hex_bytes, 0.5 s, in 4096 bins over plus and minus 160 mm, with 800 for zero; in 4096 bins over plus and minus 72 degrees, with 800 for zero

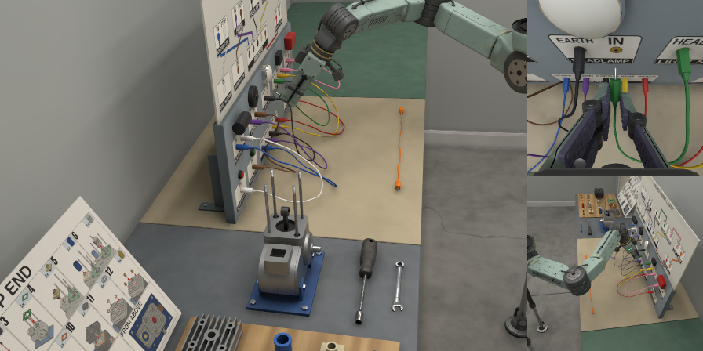R 20 654 1490, -54 83 13, 23 0 97, 11. Base. Camera 812, -4 52 86, 100 8 0

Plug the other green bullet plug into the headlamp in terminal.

81C80181E7FC800806FFF800800800
